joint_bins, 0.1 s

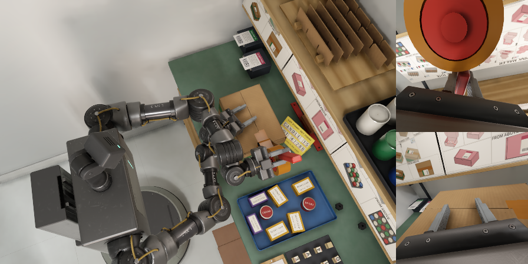R joints 60 -13 -84 75 37 -62 40, 651 205 240, 93 32 -19, 32 -95 0, 60. L joints 87 -2 -77 89 -51 -94 101, 679 -65 404, 100 4 0, -3 89 46, 22. Torso joints 687. Base. Camera 285 -373 1535, 9 39 -91, 96 -29 -3

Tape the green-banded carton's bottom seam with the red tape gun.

128 129 128 129 128 128 128 139 124 135 137 136 123 128 137 0 128 128 128 128
